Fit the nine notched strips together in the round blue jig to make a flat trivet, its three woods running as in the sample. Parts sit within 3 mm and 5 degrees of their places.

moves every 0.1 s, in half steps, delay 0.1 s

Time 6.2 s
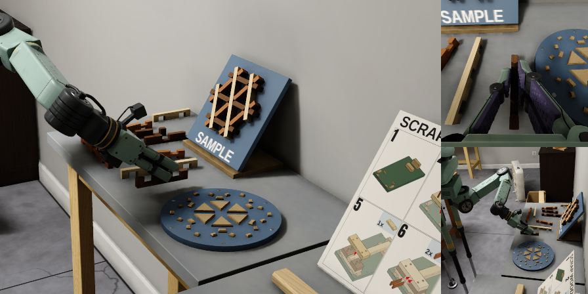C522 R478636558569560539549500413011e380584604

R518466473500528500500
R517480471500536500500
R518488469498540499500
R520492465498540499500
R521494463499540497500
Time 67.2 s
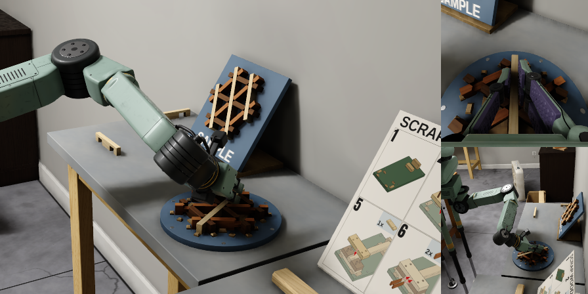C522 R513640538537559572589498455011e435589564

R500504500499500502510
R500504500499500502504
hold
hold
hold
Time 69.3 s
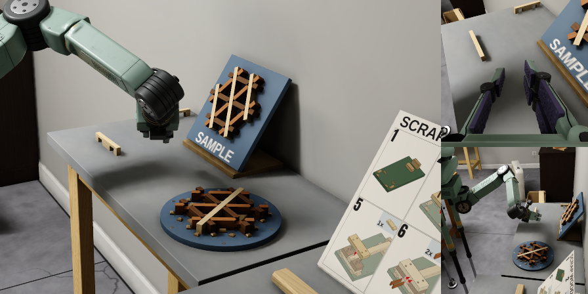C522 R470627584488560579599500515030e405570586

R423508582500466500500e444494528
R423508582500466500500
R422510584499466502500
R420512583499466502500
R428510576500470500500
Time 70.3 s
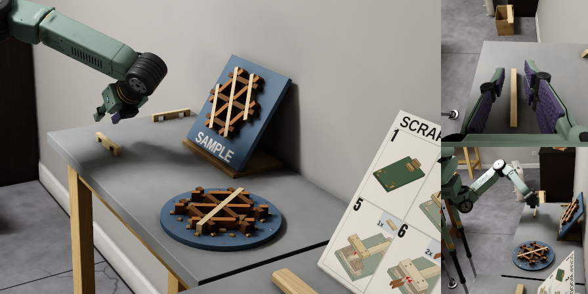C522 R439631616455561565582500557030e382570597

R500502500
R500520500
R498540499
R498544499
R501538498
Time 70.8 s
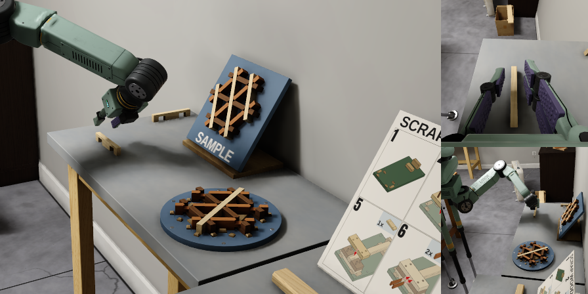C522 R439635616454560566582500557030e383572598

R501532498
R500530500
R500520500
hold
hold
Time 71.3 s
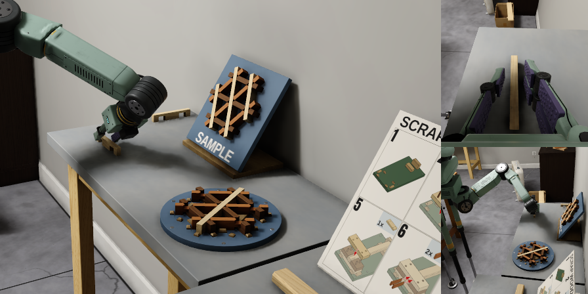C522 R439643616454560566582500557030e385576599

R500498500500498500470
hold
R500500500
hold
hold
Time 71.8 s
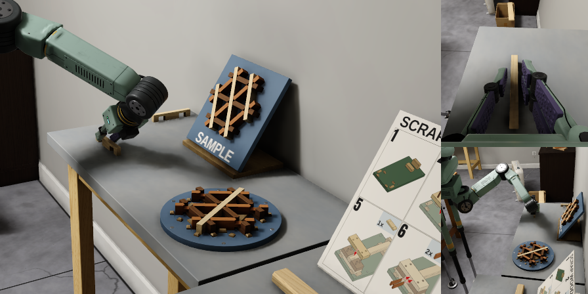C522 R439643616454560565582500558018e385576599

hold
hold
hold
hold
hold
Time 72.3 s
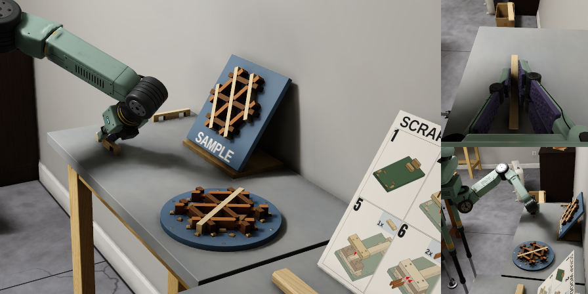C522 R439643616454560565582500558011e385576599

R501464498
R505428494500502500500
R520420474499510497500
R536440451500518500500
R551466429501526503500
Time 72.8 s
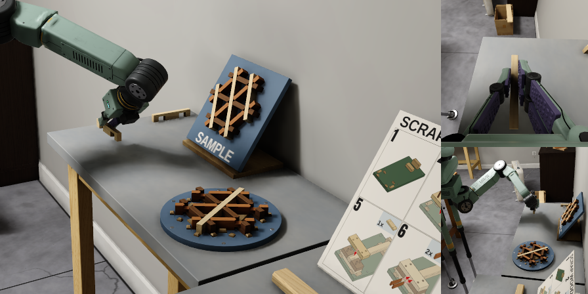C522 R441632614457561566583500555011e384570596

R562484417502532501500
R564492413500534500500
R566494410500534500500
R566496408500534500500
R568496409500534500500
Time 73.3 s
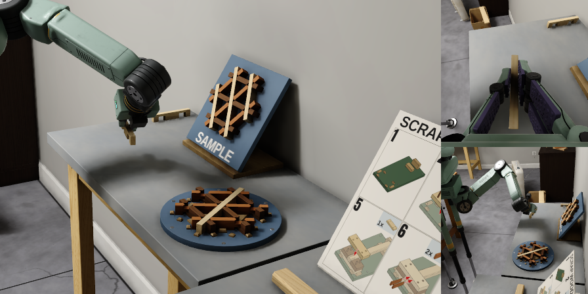C522 R456626592476560576595500530011e395566589

R565498412498534499500
R565500412498534499500
R566502408500534500500
R566502410500534500500
R566504410500534500500
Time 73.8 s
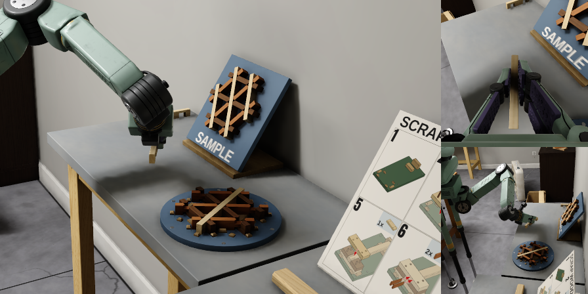C522 R474626568501560580600500499011e410567579

R565506412498534499500
R566508410498534499500
R564510413501534498500
R552526428499534497500
R540538448497530496500
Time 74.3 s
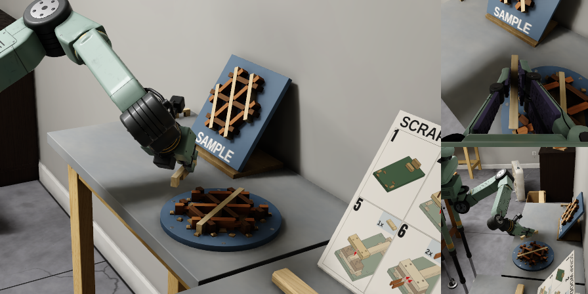C522 R491628544525560576595501469011e423569567

R520530474499520497500
R506512492
hold
hold
hold
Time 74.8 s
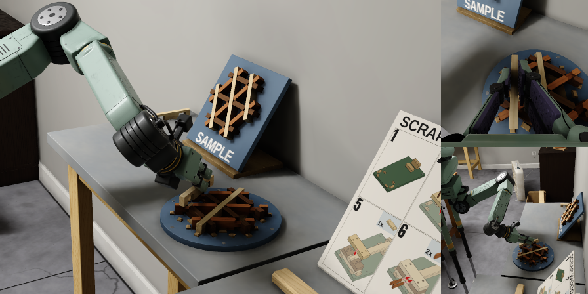C522 R497633537537559571589499455011e426572565

hold
R499500502
hold
R499500502
hold
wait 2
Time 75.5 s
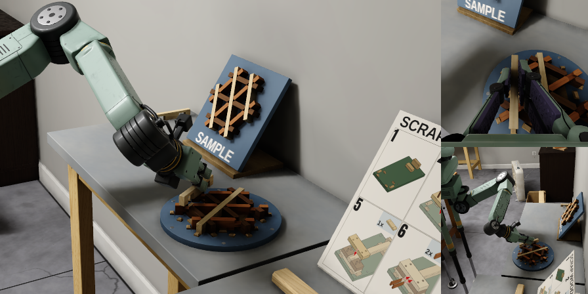C522 R496633537537560571589499455011e426572566

R500510500
R501520498
R501526498
R500524500
R500522500
R500520500
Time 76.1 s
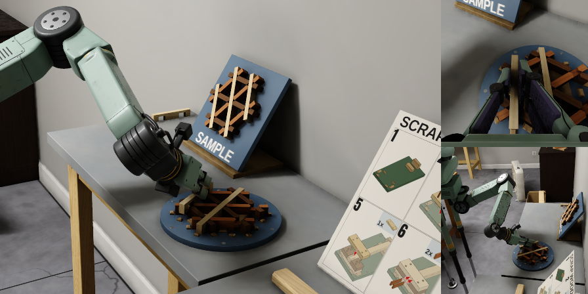C522 R497638537537559572589499455011e428574566

R500514500
hold
hold
R500502500499500502510
R500502500499500502504
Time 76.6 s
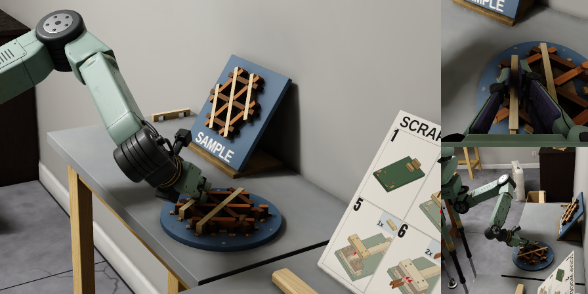C522 R497640537537559572589499455011e428575566

hold
hold
hold
hold
R500464504
R498430513500500500515
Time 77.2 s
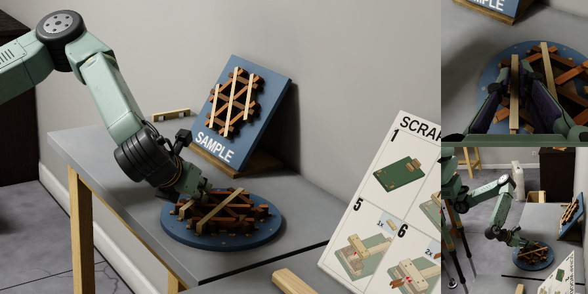C522 R497640537536560571589499455015e428576566

R494426539500504500500e457474537
R490442569500508500500e443494565
R486468594500510500500e433516585
R484480606503512499500e424524589
R482488607503512499500e417520581
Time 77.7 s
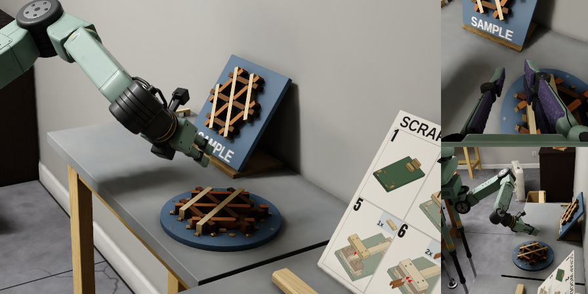C522 R494625553541560569586499450030e416572578

R483488610502510501500e413532579
R483488610500510500500e410534571
R483490610500512500500e407530561
R481492609503512499500e410544555
R481494609502512501500e411548547
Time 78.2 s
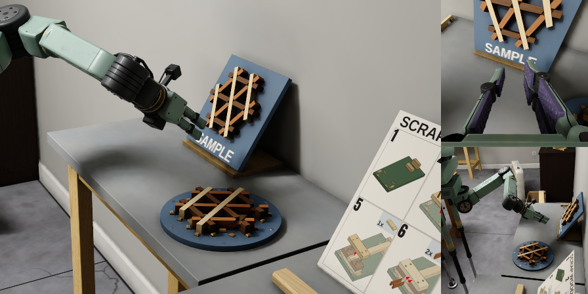C522 R490622582548560564581500441030e393579598

R484498608500512500500
R483498610501510498500
R481502609501510498500
R483506610503512499500
R484508608503512499500
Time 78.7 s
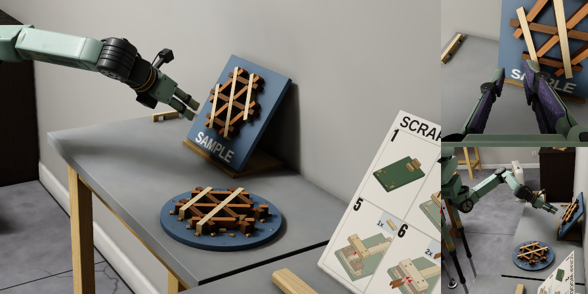C522 R485622611554559560574500433030e370589607

R482510607500512500500
R483514605500512500500
R482516607501512498500e453526503
R483518605501512498500e463522502
R482518607501512498500
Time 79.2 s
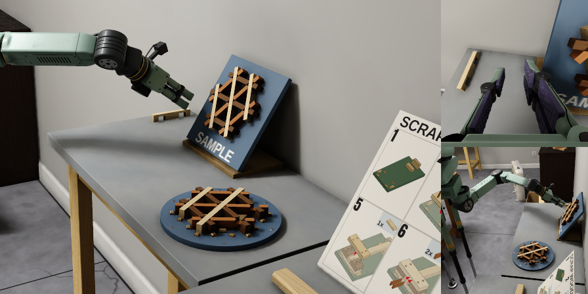C522 R481625640561559554566500425030e354597609

R482520607500512500500
R482520607500510500500
R484520608501510498500
R485518596501510498500
R491512563501508498500
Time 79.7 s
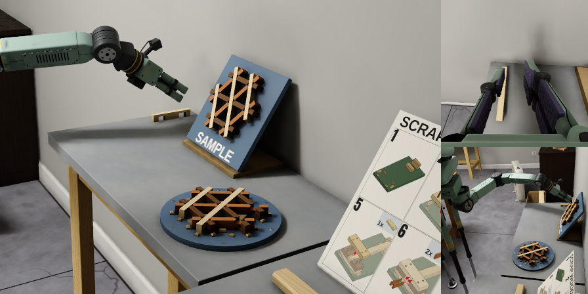C522 R476630668566558547558500419030e350603610

hold
R501500498500500500500
R501500498
hold
R501504498
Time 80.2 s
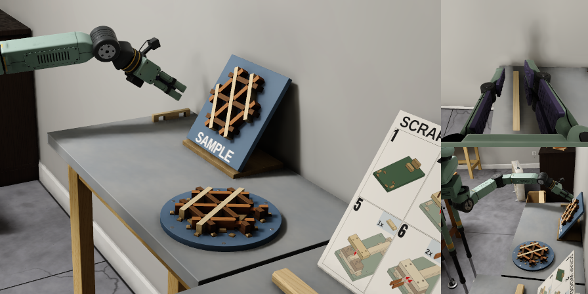C522 R475631674567558546556500417030e351606610

R500522496
R498540495
R498544495
R499538497
R499534497
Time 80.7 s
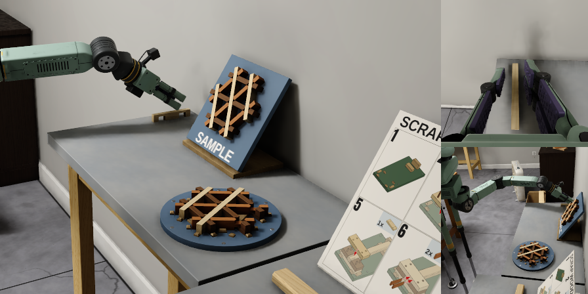C522 R475638673567558546556500417030e350609610

R501530498
R500518500
hold
hold
R500500500500500500470
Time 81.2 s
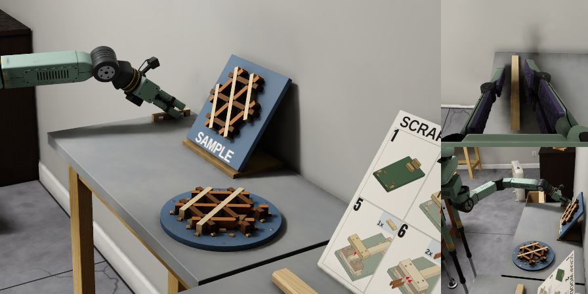C522 R475643673567558546556500417030e350612610

hold
hold
hold
hold
hold
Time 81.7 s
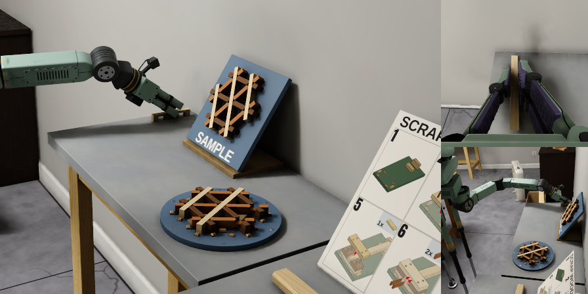C522 R475643673567558546556500417012e350612610

hold
hold
hold
hold
R501462498
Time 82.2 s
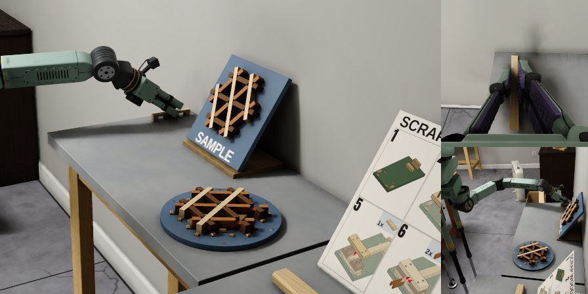C522 R475643673567558546556500417011e350612610

R500426491
R499418462499498502500
R499438430500494500500
R500462406500492500500
R499482394500490500500e483468494
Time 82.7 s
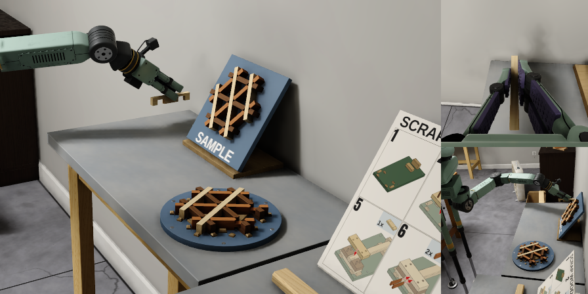C522 R475628662566558548559500419011e348604610

R501490386500490500500
R500492384500490500500
R499492386497490501500
R499490386499490502500
R501490386499490502500
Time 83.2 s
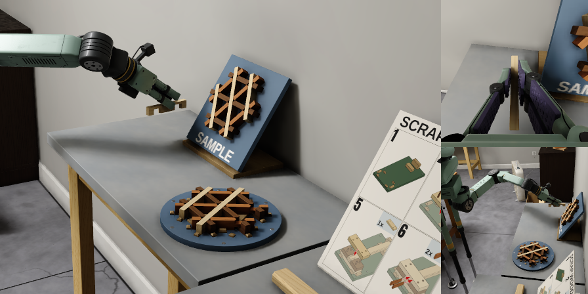C522 R474625632562558554566500425011e346597608

R504492386500490500500e541468498
R508494386500490500500e555464497
R514494388500490500500
R520496389499490502500
R526498386499490502500
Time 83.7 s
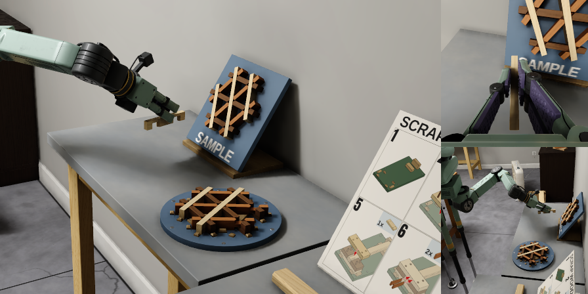C522 R476623602557558559572500431011e359589608

R533500389500490500500
R540500390500490500500
R543502396500490500500
R550504395500490500500
R557506401500490500500
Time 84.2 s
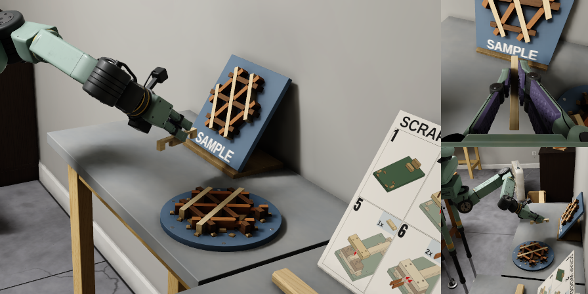C522 R486623573551558564578500438011e389583601

R559508404500490500500
R563510406498490499500
R569510407498492499500
R569510412500492500500
R570510410500492500500
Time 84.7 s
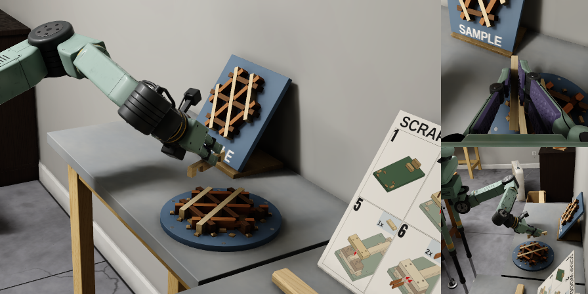C522 R503625548544558568584500446011e420584581

R568512409500492500500
R566516413501492498500
R556528429499492497500e549504408
R542540447499494497500e532502429
R522528473499498497500
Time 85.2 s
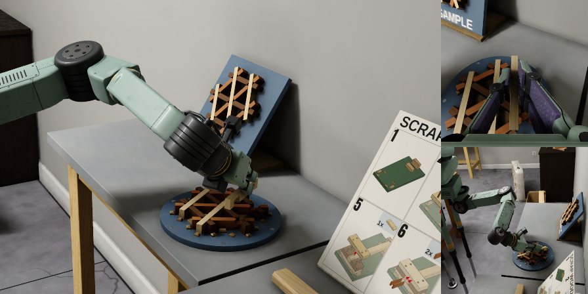C522 R519630526538558572589500454011e439587555

R508512493499500497500
hold
hold
R499512502
R499522502
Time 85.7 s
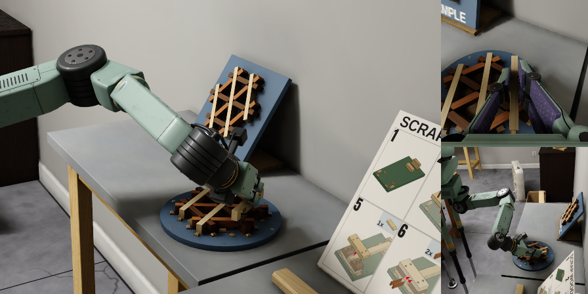C522 R521633524538558572589499454011e441588550

R500526500
R500524500
R500528500499500502500
R500522500e503500495
R500514500e500492496
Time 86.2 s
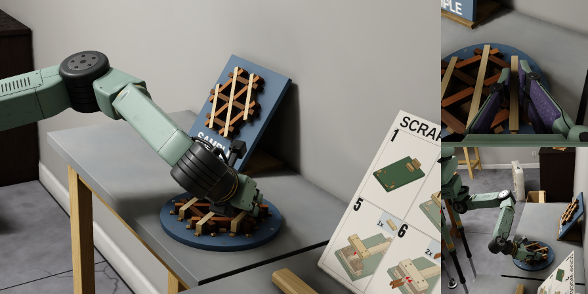C522 R521640524538558572589499454011e442591550

hold
hold
hold
R500504500499500502510
R500504500500500500504
R500502500500500500500
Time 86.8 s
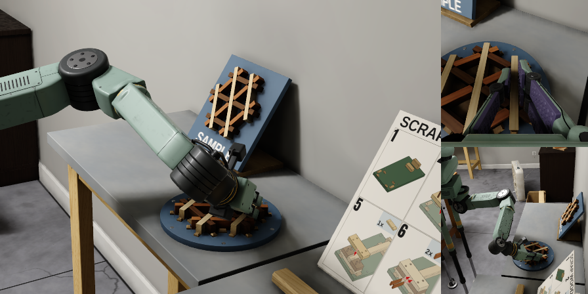C522 R521640524538558572589499454011e442590549

hold
hold
hold
R500470500
R498438499500500500540
R496416491500500500540
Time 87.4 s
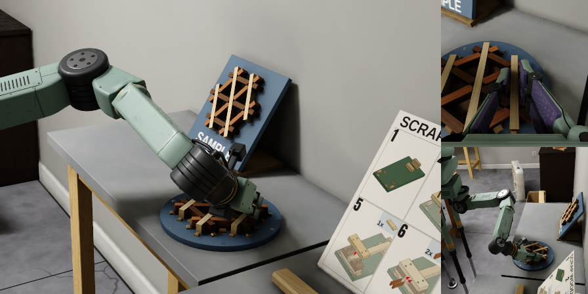C522 R521639524538558572589499454015e442589549

R489416481500500500540
R486416470500500500540
R483422467500500500540
R489450477500500500540
hold
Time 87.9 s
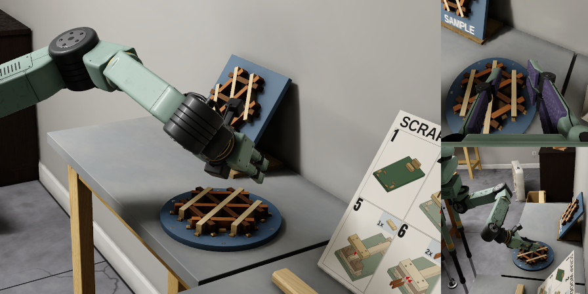C522 R518617519538558572589499454044e439578546

hold
hold
hold
hold
hold
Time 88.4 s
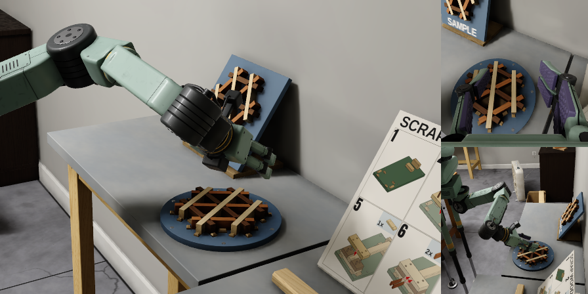C522 R518615518538558572589499454075e439577545

hold
hold
hold
hold
hold
